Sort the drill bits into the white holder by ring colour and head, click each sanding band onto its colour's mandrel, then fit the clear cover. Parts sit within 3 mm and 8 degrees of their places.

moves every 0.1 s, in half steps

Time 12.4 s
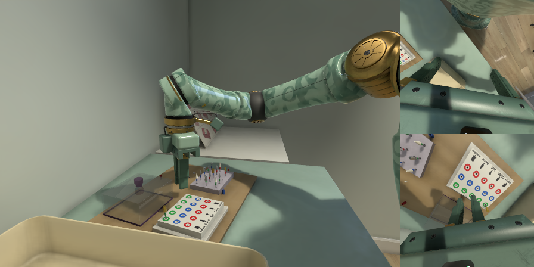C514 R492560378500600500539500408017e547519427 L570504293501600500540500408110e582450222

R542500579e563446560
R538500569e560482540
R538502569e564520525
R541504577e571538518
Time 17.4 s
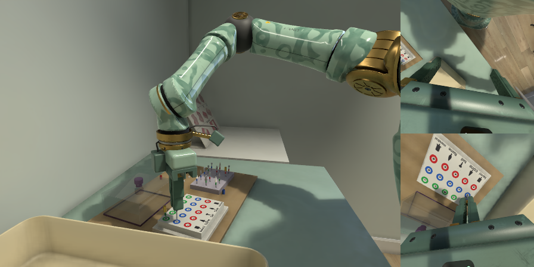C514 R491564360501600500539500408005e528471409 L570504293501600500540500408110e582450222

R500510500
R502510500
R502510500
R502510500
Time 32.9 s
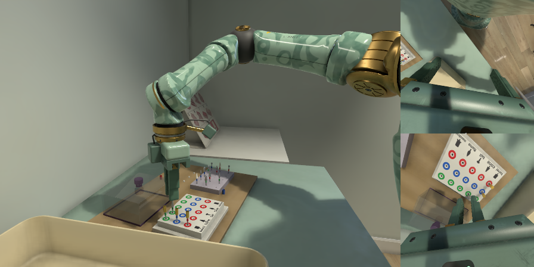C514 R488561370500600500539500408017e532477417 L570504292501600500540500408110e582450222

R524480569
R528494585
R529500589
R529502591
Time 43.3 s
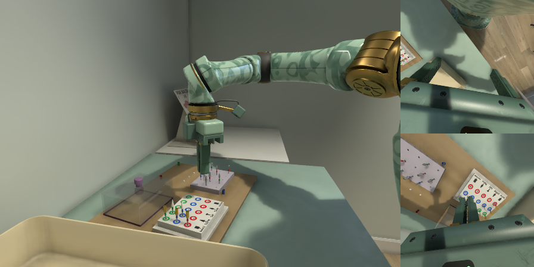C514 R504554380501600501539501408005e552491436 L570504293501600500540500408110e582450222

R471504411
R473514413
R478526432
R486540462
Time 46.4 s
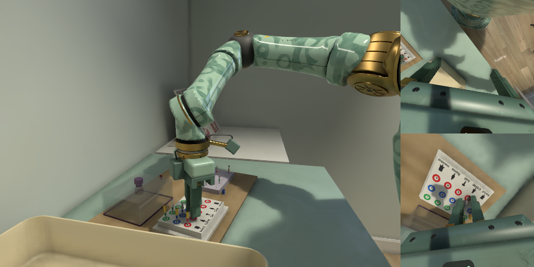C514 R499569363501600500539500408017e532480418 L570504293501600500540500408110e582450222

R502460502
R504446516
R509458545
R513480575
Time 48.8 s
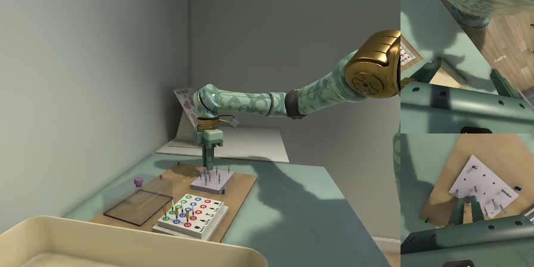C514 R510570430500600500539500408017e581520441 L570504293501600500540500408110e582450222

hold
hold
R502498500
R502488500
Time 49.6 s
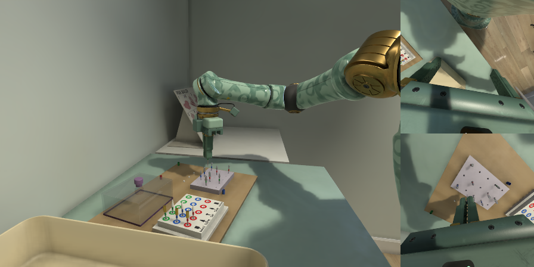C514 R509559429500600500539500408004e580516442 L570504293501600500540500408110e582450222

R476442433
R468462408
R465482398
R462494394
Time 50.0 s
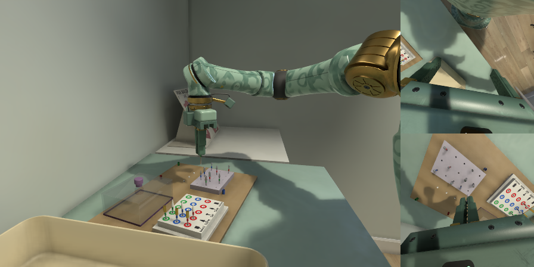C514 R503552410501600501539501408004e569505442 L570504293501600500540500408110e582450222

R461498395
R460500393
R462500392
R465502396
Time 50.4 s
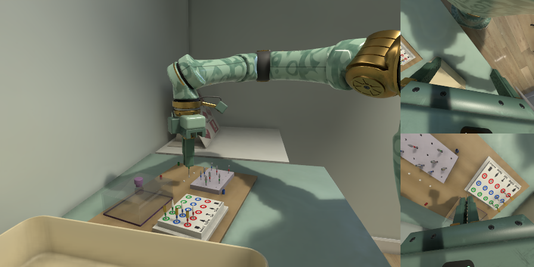C514 R495552388501600501539501408004e551490435 L570504293501600500540500408110e582450222

R466510404
R473524425
R484538456
R491540483
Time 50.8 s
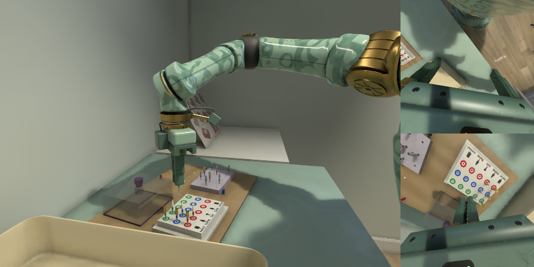C514 R491558374501600501539500408004e538481424 L570504292501600500540500408110e582450222

R498528498
R500514502
hold
R500500500
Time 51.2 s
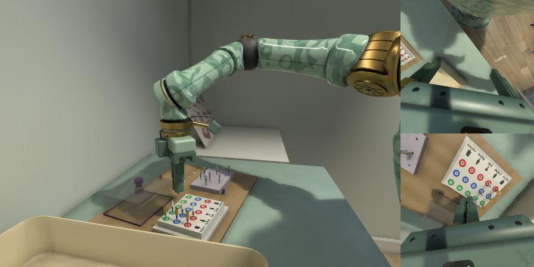C514 R490561374501600500539500408004e537482424 L570504293501600500540500408110e582450222

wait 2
R500500500
R500504498
R502508498
R502510500
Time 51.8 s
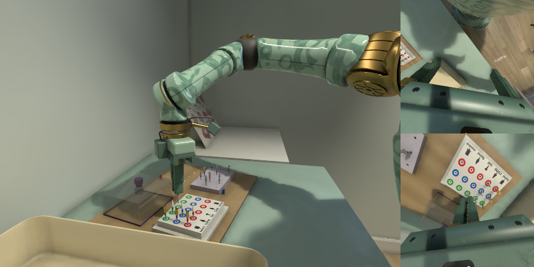C514 R490562374501600500539500408004e537482423 L570504293501600500540500408110e582450222

R502510500
R500510500
R500512500
R500512500
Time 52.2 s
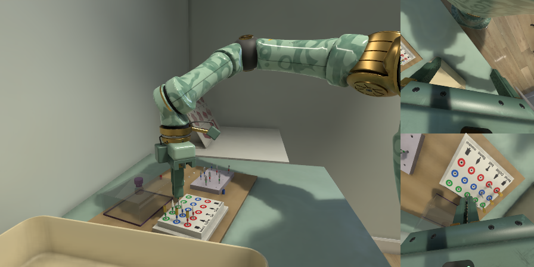C514 R490565374501600500539500408004e536482423 L570504293501600500540500408110e582450222

R502510500
R502510500
R502510502
R500506502
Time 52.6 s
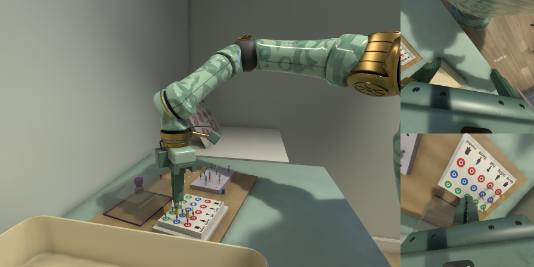C514 R490567374501600500539500408004e536483422 L570504293501600500540500408110e582450222

hold
hold
R502498500500500500513
hold
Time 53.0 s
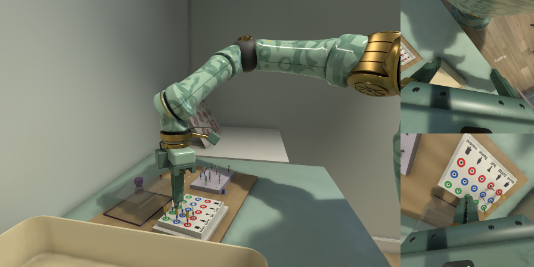C514 R490567374501600500539500408008e535483422 L570504293501600500540500408110e582450222

hold
hold
R500498500
R500482500
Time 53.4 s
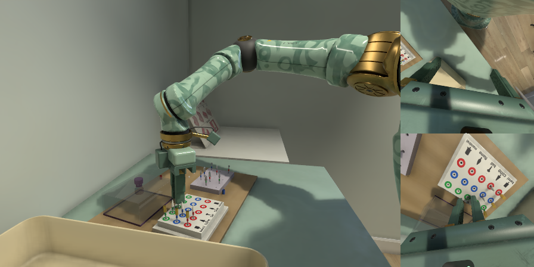C514 R490567374501600500539500408017e536483422 L570504293501600500540500408110e582450222

R500462502
R509458523
R522470553
R529486577
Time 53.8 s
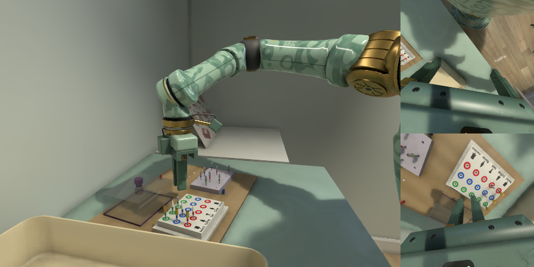C514 R492560379500600500539500408017e541483428 L570504292501600500540500408110e582450222

R533496586
R535502590
R536502592
R536502592
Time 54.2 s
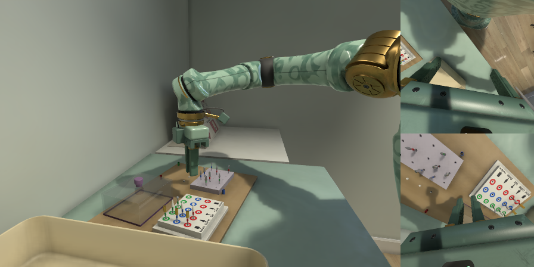C514 R498560397500600499539499408017e558497439 L570504293501600500540500408110e582450222

R536502594
R536502594
R536502594
R536502594
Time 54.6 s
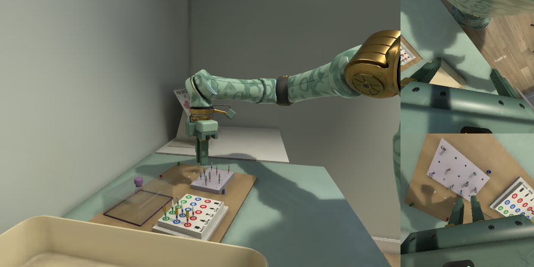C514 R504560414500600499540499408017e573511442 L570504293501600500540500408110e582450222

R536502594
R533508588
R529516577
R520528552
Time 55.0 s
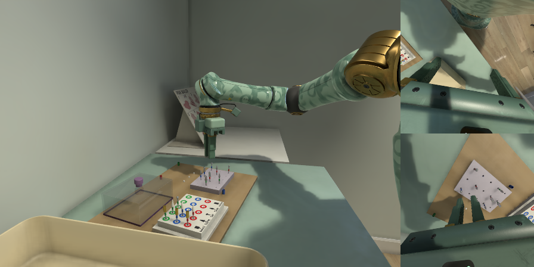C514 R512562434500600499539499408017e583518442 L570504293501600500540500408110e582450222

R509540523
R501538506
R500530500
R500516500
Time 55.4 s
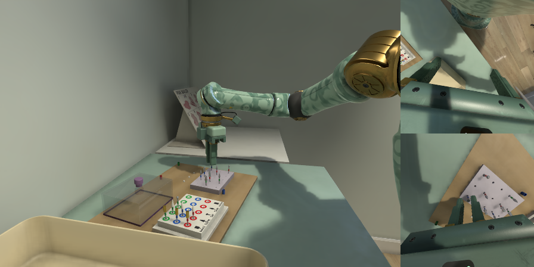C514 R513569437501600500539500408017e584521440 L570504293501600500540500408110e582450222

hold
hold
R502498500502502500483
hold
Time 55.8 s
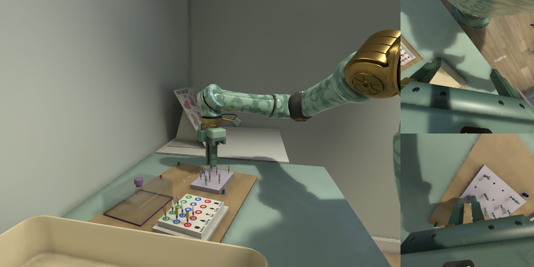C514 R513570437501600501539500408013e585522440 L570504293501600500540500408110e582450222

R500498500500500500500
hold
hold
R502484500
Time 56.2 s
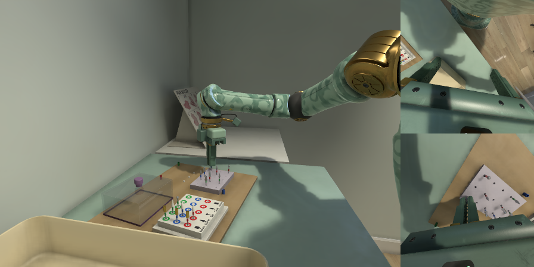C514 R513570437501600501539500408004e584522440 L570504293501600500540500408110e582450222

R502462498
R499440492
R496428484
R488432457
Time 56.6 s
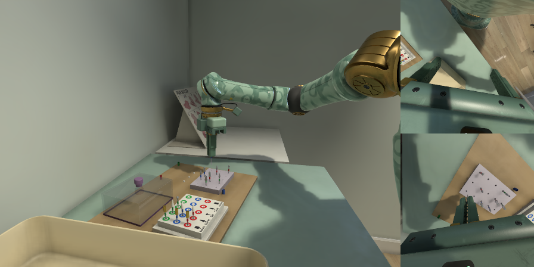C514 R513561436500600501539500408004e583516442 L570504293501600500540500408110e582450222

R481450424
R474470403
R473488397
R473498399
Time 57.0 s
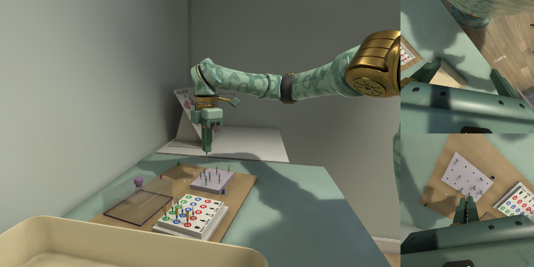C514 R508552417501600501539501408004e574507443 L570504293501600500540500408110e582450222

R475500399
R473498399
R473498399
R471498397
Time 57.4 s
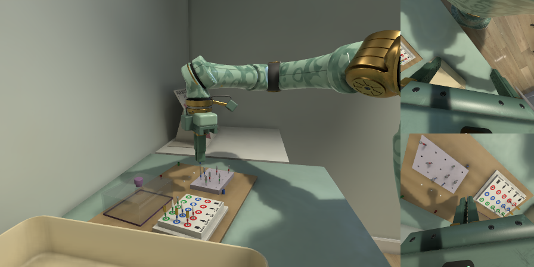C514 R503552399501600501539501408004e559497439 L570504293501600500540500408110e582450222

R473498399
R474504403
R475514411
R480530434
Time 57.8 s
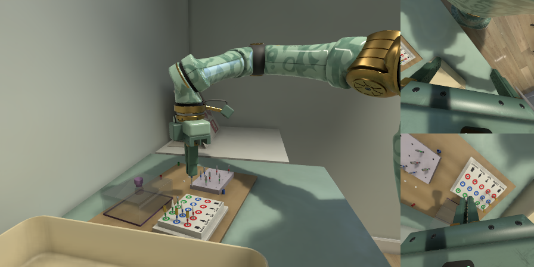C514 R498553379501600501539501408004e543485429 L570504293501600500540500408110e582450222

R489540463
R496536488
R498522498
R498510500
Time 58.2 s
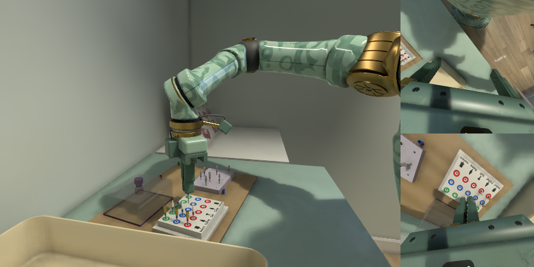C514 R496561372501600501539500408004e538483425 L570504293501600500540500408110e582450222

hold
R500500502
hold
hold
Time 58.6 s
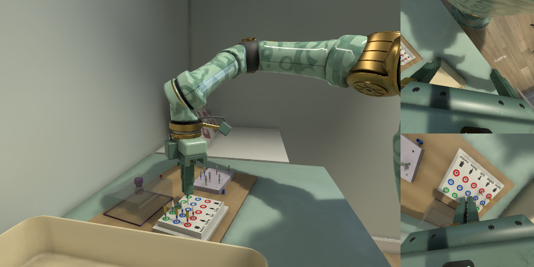C514 R496561372501600501539500408004e538484425 L570504293501600500540500408110e582450222

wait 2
R502502500
R502508500
R500510500
R500510500
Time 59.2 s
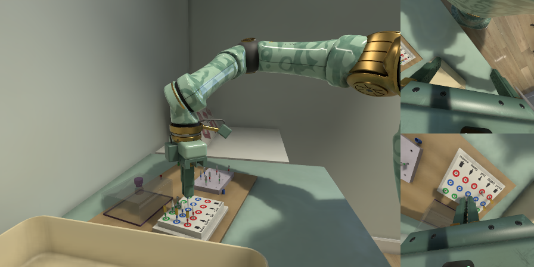C514 R496563372501600501539500408004e538484425 L570504293501600500540500408110e582450222

R500512500
R502512500
R502510500e495494497
R502510500e495492495
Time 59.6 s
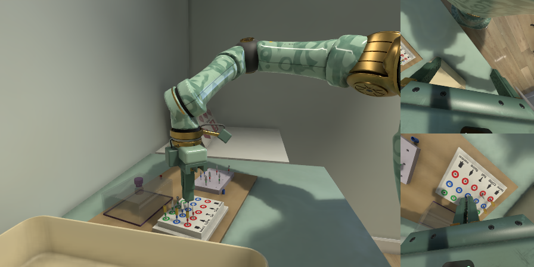C514 R496565371501600501539500408004e537484424 L570504293501600500540500408110e582450222

R500510500e495492495
R500510500e495494497
R500506500
hold
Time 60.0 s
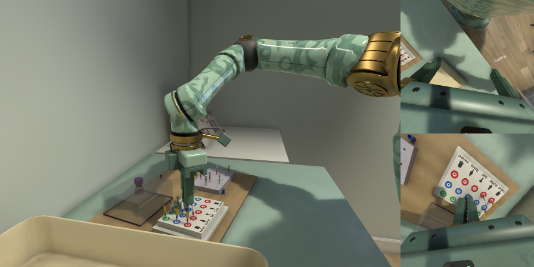C514 R496567371501600501539500408004e536483423 L570504293501600500540500408110e582450222

hold
R502498502500500502513
hold
R500500500500500500500
R500500500
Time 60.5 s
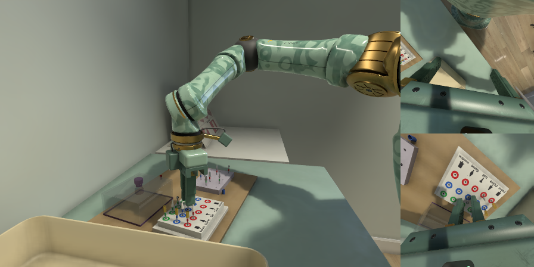C514 R496567372500600501539500408017e537483423 L570504293501600500540500408110e582450222

R500496500
R502476500
R505456505
R516458530
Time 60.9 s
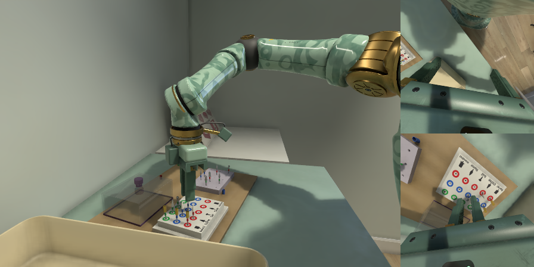C514 R496563372500600501539500408017e538482425 L570504293501600500540500408110e582450222

R531474558
R541490577
R546498582
R547502584
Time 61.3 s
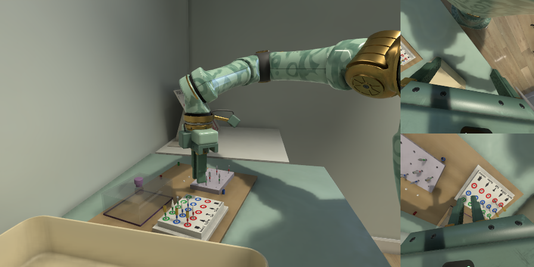C514 R503559386500600500539500408017e554493437 L570504293501600500540500408110e582450222

R547502586e596592533
R547504588
R547504588
R547502586
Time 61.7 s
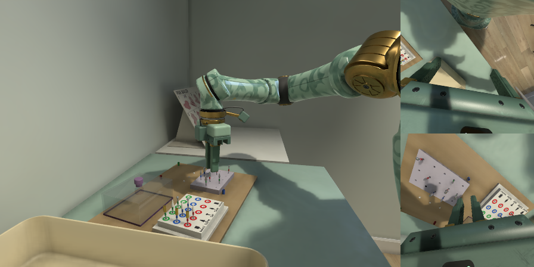C514 R512560403500600500539500408017e574511442 L570504293501600500540500408110e582450222

R547502588
R547502588
R547502586
R544510579
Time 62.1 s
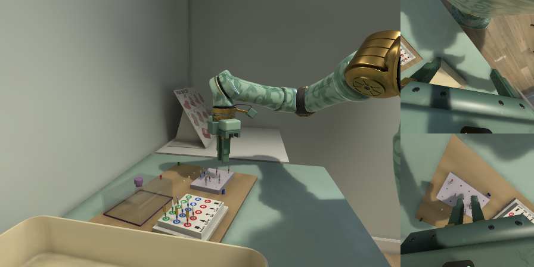C514 R520560419500600500539500408017e590519442 L570504293501600500540500408110e582450222

R538520567
R522532541e528534484
R509542517e512538482
R500538502
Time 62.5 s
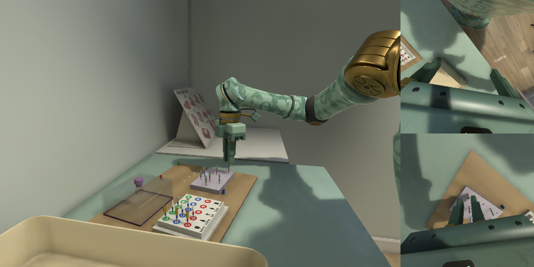C514 R526566430500600500539500408017e597526439 L570504293501600500540500408110e582450222

R500526500
R502512500
hold
hold
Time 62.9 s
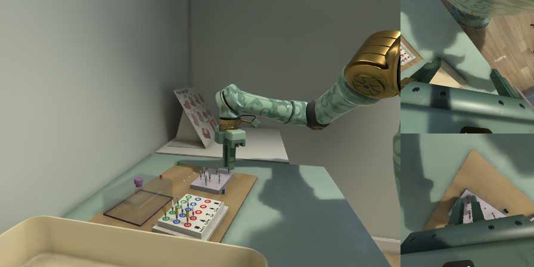C514 R526570430500600500539500408017e597528437 L570504293501600500540500408110e582450222

hold
R500498500500500500483
hold
hold
hold
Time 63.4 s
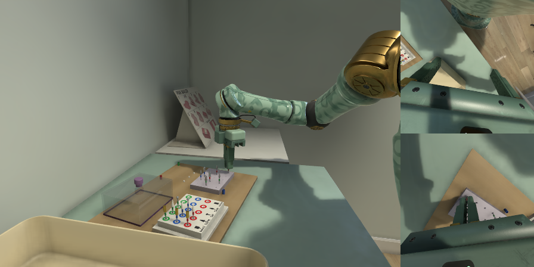C514 R526570430500600500539500408004e597528437 L570504293501600500540500408110e582450222

R500488500
R500468500
R499446496
R496430486
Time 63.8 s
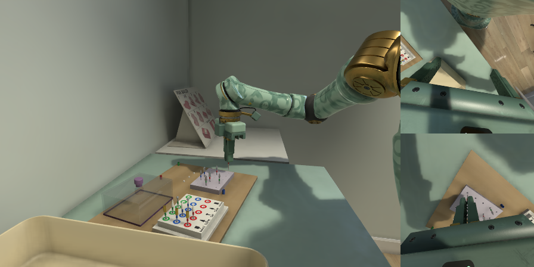C514 R526562430500600501539501408004e596524440 L570504293501600500540500408110e582450222

R487428464
R472444431
R463466410e433458512
R462486404
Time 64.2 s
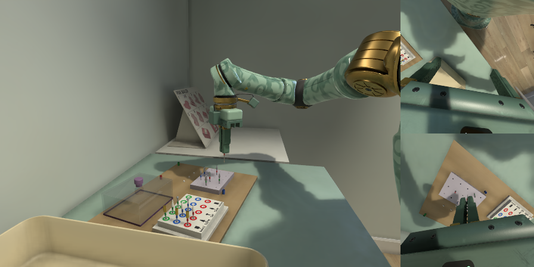C514 R520552415501600501539501408004e587512444 L570504293501600500540500408110e582450222

R462496404
R462500406
R462498404
R462498406
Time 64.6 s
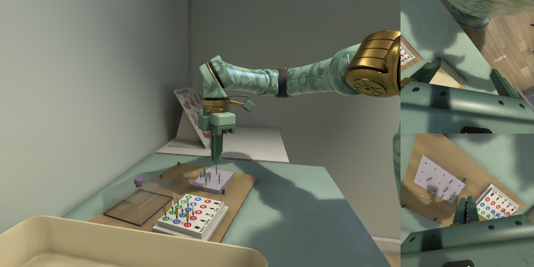C514 R514552398501600501539501408004e570504442 L570504293501600500540500408110e582450222

R460498405
R460498407
R463504408
R463512412
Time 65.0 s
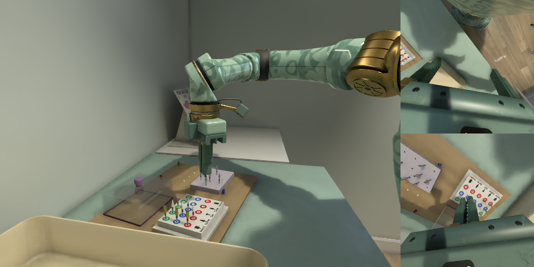C514 R505553376501600501539501408004e550490435 L570504293501600500540500408110e582450222

R470526432
R482538460
R494538485
R498526498
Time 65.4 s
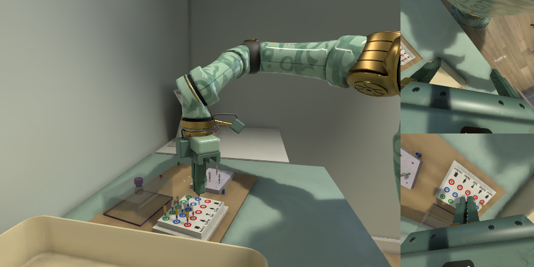C514 R502559369501600501539500408004e540484427 L570504293501600500540500408110e582450222

R498512502
hold
R500500500
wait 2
R500502500
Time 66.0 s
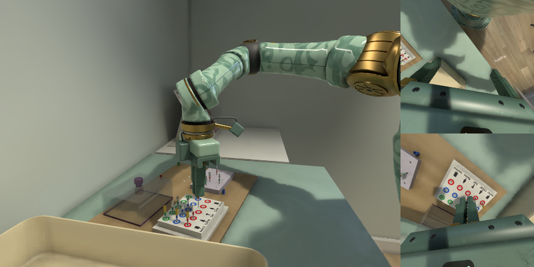C514 R502561369501600501539500408004e540485426 L570504293501600500540500408110e582450222

R500506500
R500508500
R502510500
R502510500e495492497
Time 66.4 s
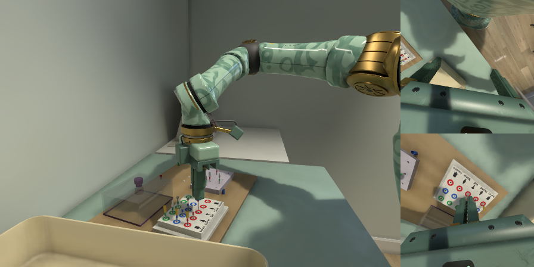C514 R502563369501600501539500408004e539485426 L570504293501600500540500408110e582450222

R500512500e493488495
R500510500
R500510500
R500510500
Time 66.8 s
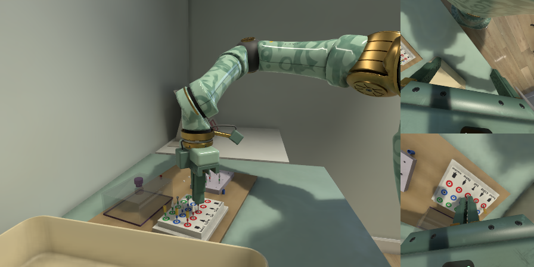C514 R502566369501600501539500408004e538483425 L570504293501600500540500408110e582450222

R500512502
R502510502
hold
hold
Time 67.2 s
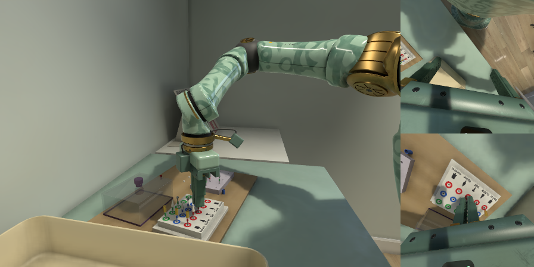C514 R502567369500600500539500408004e538484425 L570504293501600500540500408110e582450222

R500500500500500500513
hold
hold
hold
R502496500
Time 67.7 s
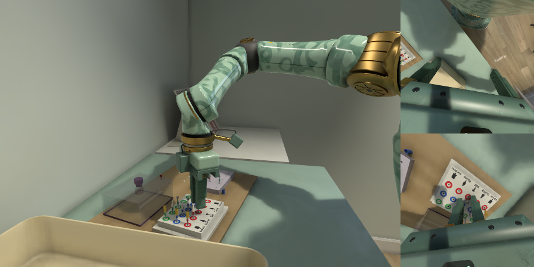C514 R502567369501600500539500408017e538484425 L570504293501600500540500408110e582450222

R502480500
R502460502
R510458525
R520470556
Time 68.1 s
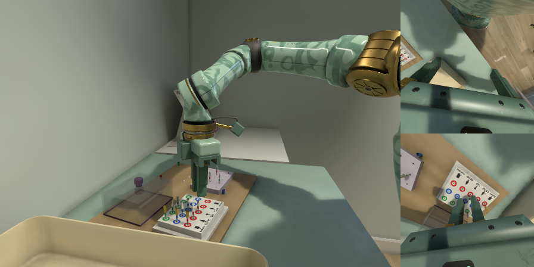C514 R502561370500600500539500408017e541484427 L570504292501600500540500408110e582450222

R530488579
R535498586
R535502588
R535502588
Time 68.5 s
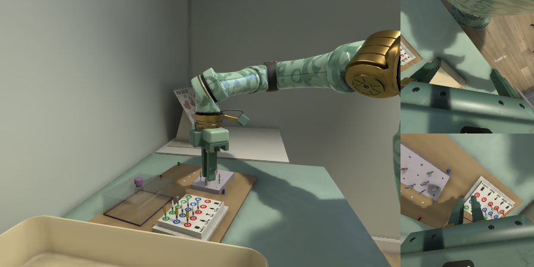C514 R509560389500600500539500408017e559498439 L570504293501600500540500408110e582450222

R535502590e590574521
R533504590e585558514
R532510584
R529518575
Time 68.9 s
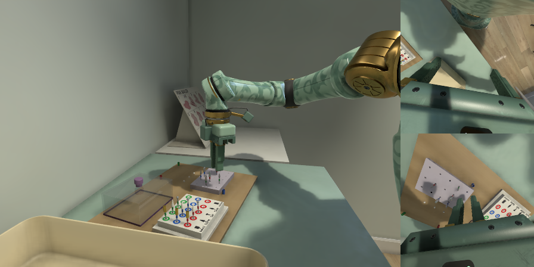C514 R516561407500600500539500408017e577512442 L570504293501600500540500408110e582450222

R519530550
R509542521
R501542504
R500530500502500500500
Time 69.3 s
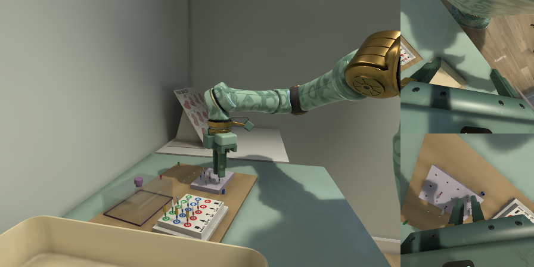C514 R517568411500600500539500408017e582517442 L570504293501600500540500408110e582450222

R500516500
hold
hold
hold
R502498500500500500483
